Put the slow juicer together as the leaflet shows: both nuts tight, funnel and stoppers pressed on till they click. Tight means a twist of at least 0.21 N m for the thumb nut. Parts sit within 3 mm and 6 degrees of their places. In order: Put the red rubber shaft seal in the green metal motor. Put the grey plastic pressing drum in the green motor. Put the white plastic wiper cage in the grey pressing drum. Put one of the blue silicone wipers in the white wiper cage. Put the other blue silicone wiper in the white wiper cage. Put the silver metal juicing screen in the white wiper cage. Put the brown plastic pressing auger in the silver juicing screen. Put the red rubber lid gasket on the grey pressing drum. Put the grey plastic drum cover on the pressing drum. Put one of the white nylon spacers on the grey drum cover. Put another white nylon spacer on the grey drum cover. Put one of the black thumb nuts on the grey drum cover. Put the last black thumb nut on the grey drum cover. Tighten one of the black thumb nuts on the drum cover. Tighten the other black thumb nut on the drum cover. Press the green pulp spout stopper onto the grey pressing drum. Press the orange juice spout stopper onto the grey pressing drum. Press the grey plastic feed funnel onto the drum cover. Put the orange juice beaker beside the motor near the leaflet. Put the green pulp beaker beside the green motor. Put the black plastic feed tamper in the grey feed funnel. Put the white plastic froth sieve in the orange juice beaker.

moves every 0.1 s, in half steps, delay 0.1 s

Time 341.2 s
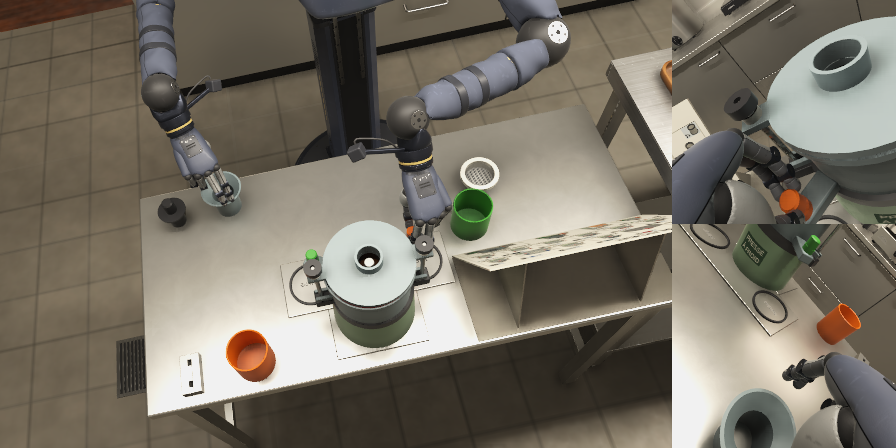C561 R409767427499600500550500414096t515488623i524605624m507606625r490540566l478539560e382712524 L513749381491599492464504593013t516469624i525441625m507441625r490457556l478458551e575709454

L500504500
L499506502
L499508502
L500508500
hold
hold
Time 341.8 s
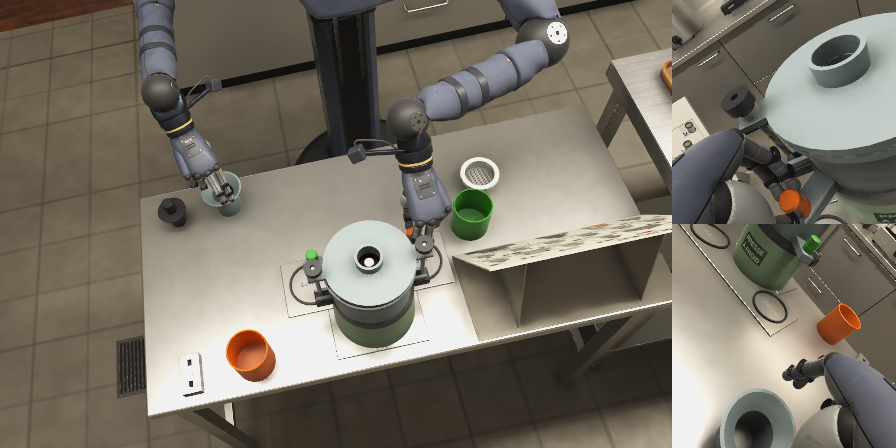C561 R409767427499600500550500414096t515488623i524605624m507606625r490540566l478539560e382712524 L513750381491599492464504593013t516469624i525441625m507441624r490457556l478458551e575709455

Lt504474490i495517493m499511495
hold
L500506500
L500512500
L500516500
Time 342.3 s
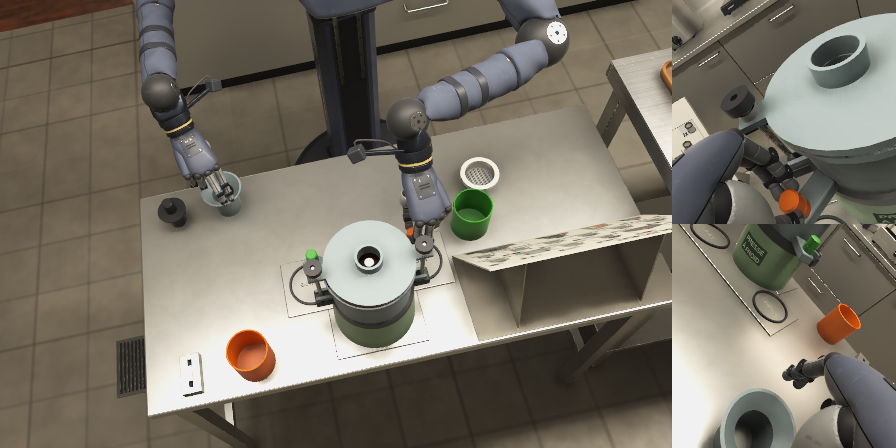C561 R409767427499600500550500414096t515488623i524605624m507606625r490540566l478539560e382712524 L513750381491599492464504593014t516469624i523440625m507441624r490457556l478458551e575709455

L502522501
L502528501
L502532501
L502536501t502473489i498514495m499511495
L500538500
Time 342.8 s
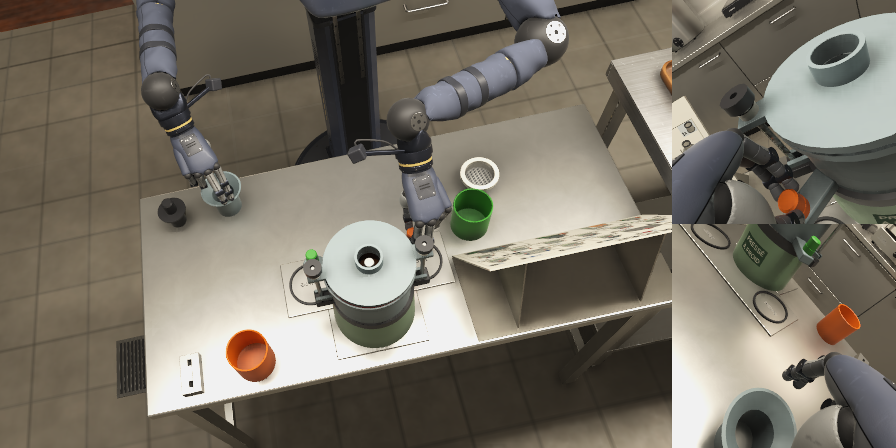C561 R409767427499600499550500414096t515488623i524605624m507606625r490540566l478539560e382712524 L513751381490599491464505593014t516469624i523440625m507441624r490457556l478458551e575710455

hold
L502538501
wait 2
L502528501
L502518501
L500510500
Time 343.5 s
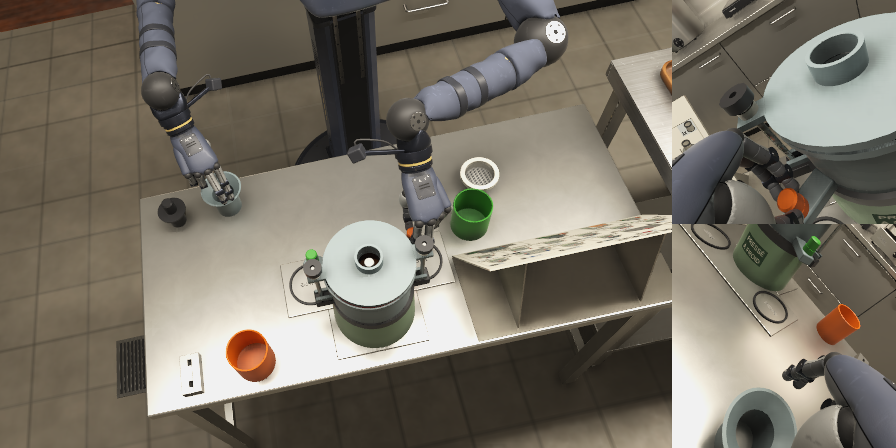C561 R409767427499600499550500414096t515488623i524605624m507606625r490540566l478539560e382712524 L512751381490599490464505593013t515468623i523440625m506440624r490457556l478458551e575710455

L502502501
L502496501
L500494500
L500494500
hold
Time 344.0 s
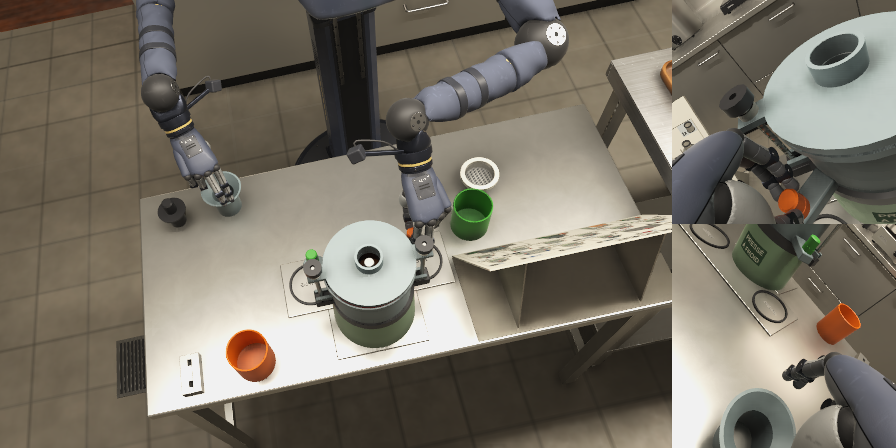C561 R409767426499600500550500414096t515488623i524605624m507606625r490540566l478539560e382712524 L512751381491599493464504593014t515468623i523440626m506440625r490457556l478458551e575710455

hold
L499500502
hold
hold
hold
L500500500
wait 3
R501520498e517520501 Lt502481494i499511496m500509496
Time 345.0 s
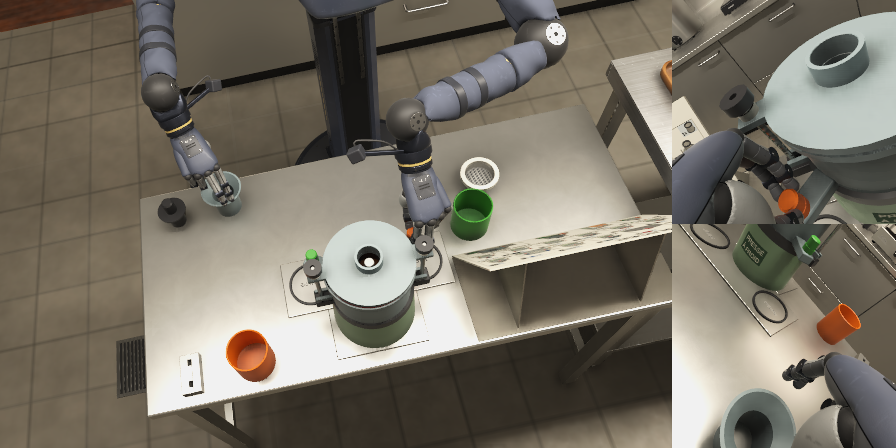C561 R409767427499600500550500414096t515488623i524605624m507606625r490540566l478539560e382712524 L512751381491599492464504593014t515468623i523440626m506440625r490457556l478458551e574710455

R503540500e533538500 Lt500494499i500503499m500503499
R503546500501498498500e528532499 Lt500501500i500499500m500499500
R502540501 Lt500502500i499497500m500497500
R500524500500500500500 Lt500503500i499497500m500496500
Lt500504500i499495500m500495500
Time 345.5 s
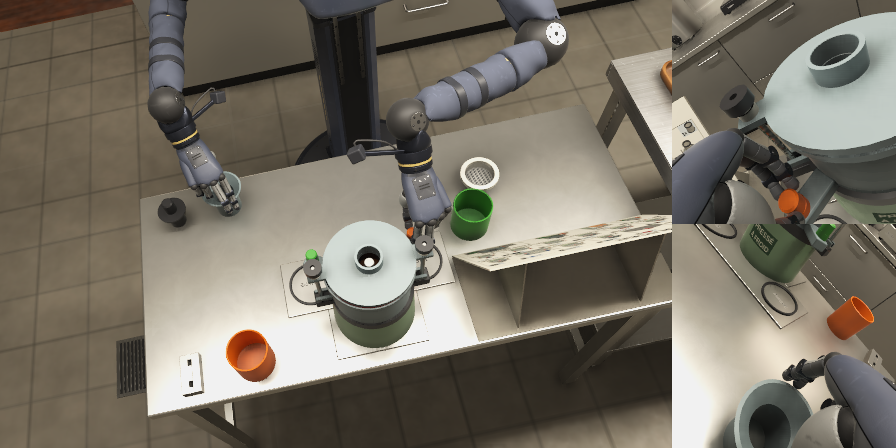C561 R409777426500600500551500414096t515488623i524606624m507606625r490540566l478539560e387718524 L512751381491599492464504593018t515471624i523437626m506438625r490457556l478458551e574710455

Lt500504500i500495500m500495500r500501502l500502504
Lt500502500r500502506l500501503
Rt500504501i500493501m500496500 Lr500502504l501502506
Rt500505501i500492501m500495500 Lr500502506l501501504
Ri500493501m500495500 Lr500501505l501501504
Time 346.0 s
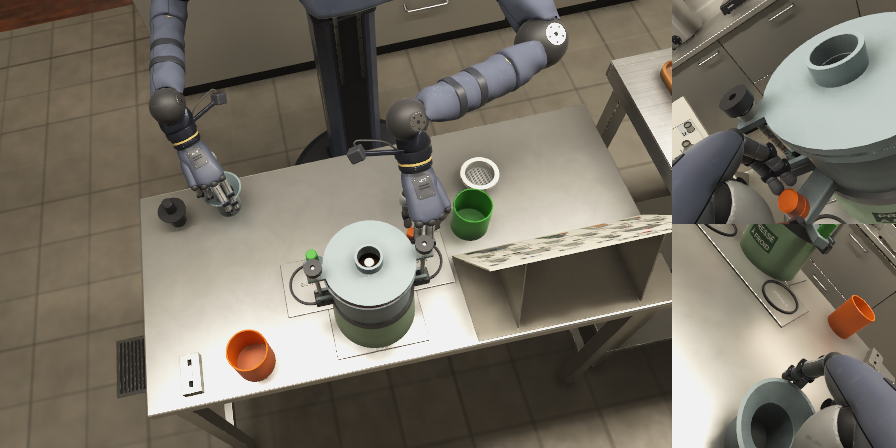C561 R409777426500600500551500414096t515490624i524601625m507604625r490540566l478539560e388718524 L512751381491599492464504593027t515474624i523432626m506433625r490459561l479460556e574710455

Rt500507501i500495500m500495500 Ll500500502
Rt500506500i500495500m500495500 Ll500500502
Rt500502500i500501500m500495500 Lr500500501
Rm500495500 Lr500500501
Rm500495500
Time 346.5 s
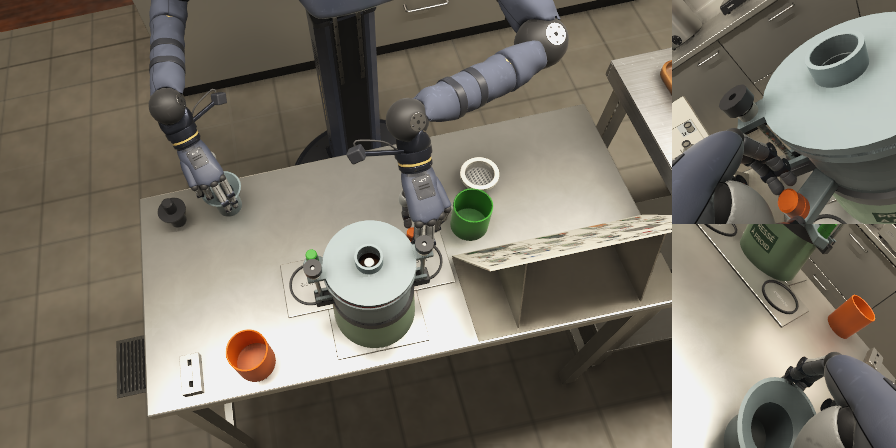C561 R409777426500600500551500414087t515495624i524598625m506596625r490540566l478539560e388718524 L512751381491599492464504593027t515474624i523432626m506432625r490460565l479461560e574710455

Rm500495500
Rm500495500
Rm500499500
Rt501520502i499491502m500493500r500500499l501500499
Rt502539499i499482502m500484498r500500497l501500497
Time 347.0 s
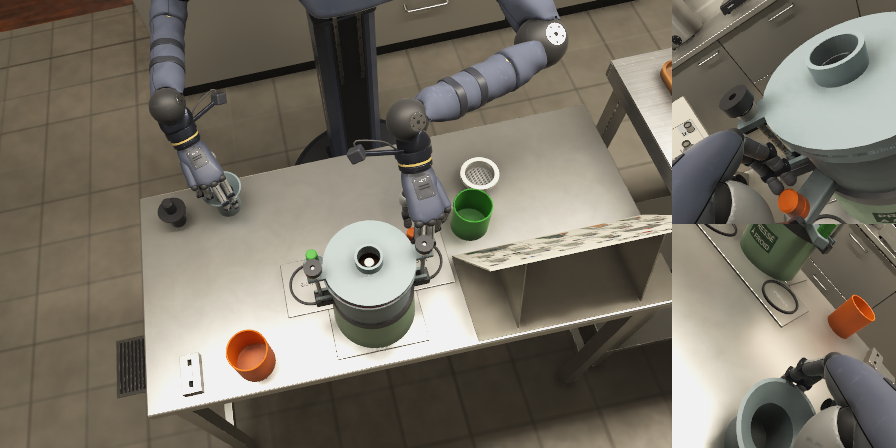C561 R409777426500600500551500414085t515494624i524598625m506591625r490540566l478539560e388718524 L512751381491599492464504593027t515474624i523432626m506432625r490460566l479461560e574710455

Rt503553494i498475501m499476496
R500496500i498474501r500500497l501500497 L500496500
R501480498t502549492i498473500m500476495r500500497l501500497 L502478501
R502458497 L505458504
R511434493r500500497l500500498 L519456515501502498500
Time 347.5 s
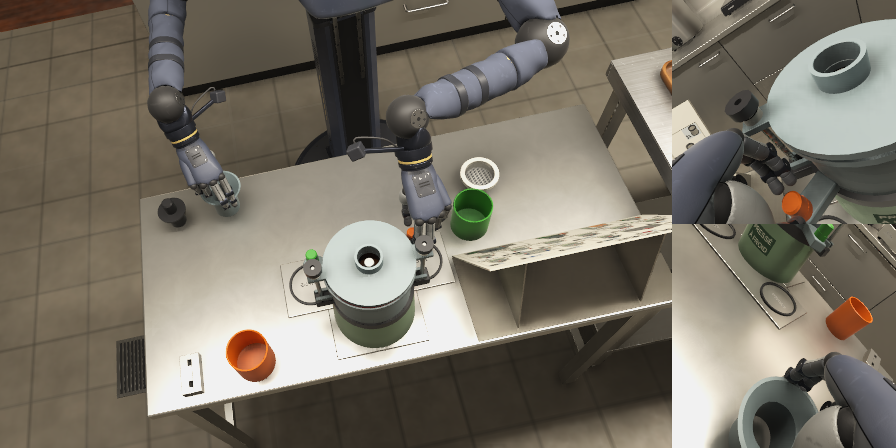C561 R409774426500600500551500414077t515500625i524596626m506589625r490540562l479539555e387718524 L513747381491599492464504593027t515474624i523432626m506432625r490460566l479461560e575709455

R522416484m500477496r500501497l500500498 L538466529
R536410473 L560482547501506498500
R548414464 L577496560501508498500e584496552
R556420457t504549493r500501498l500501499 L585504566502510497500e589492564
R558426454 L586510569504514495500e588490573
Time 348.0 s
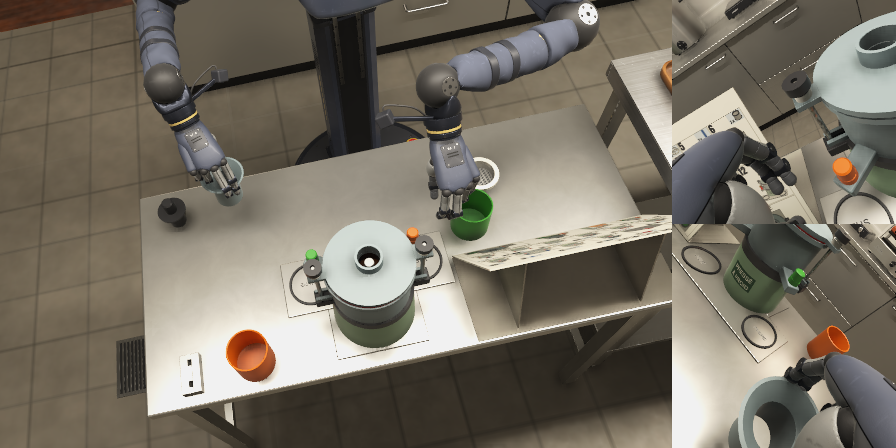C561 R418752419500600500551500414077t514500624i524595625m506589625r490540558l479539553e381717515 L527742393492599493468504595027t515474624i523432626m506432625r490460566l479461560e589707461

R561432451 L584514568505516496500e583488582
R566436448r499501499l500501499 L582518567505516496500e577482587
R569438447 L582520567505516494500e570478592
R570440446498498499500 L584522568505518494500e564472598
R570444446r500501499l500501499 L582520567504516495500e558464601
